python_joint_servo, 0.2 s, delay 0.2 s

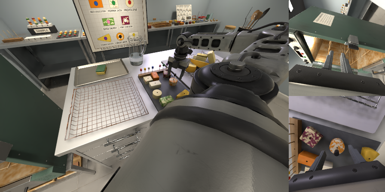R joints 81 111 -92 98 -88 78 80, 235 -590 74, 0 0 -100, -100 5 0, 70. L joints 7 63 -57 141 124 69 5, 398 215 140, 100 0 0, 0 0 -100, 22. Torso joints 472. Base. Head -54 48. Camera 87 -63 444, 40 -54 -74, -80 -59 0
right.servo_j([1.406, 1.934, -1.611, 1.717, -1.544, 1.368, 1.403])
right.gripper.move(0.070)
left.servo_j([0.115, 1.098, -0.994, 2.465, 2.161, 1.207, 0.080])
left.gripper.move(0.022)
torso.move(0.472)
base.move(0.000, 0.000, 0.000)
head.move(-0.934, 0.833)

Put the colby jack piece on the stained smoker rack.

right.servo_j([1.365, 1.897, -1.706, 1.686, -1.543, 1.237, 1.411])
right.gripper.move(0.049)
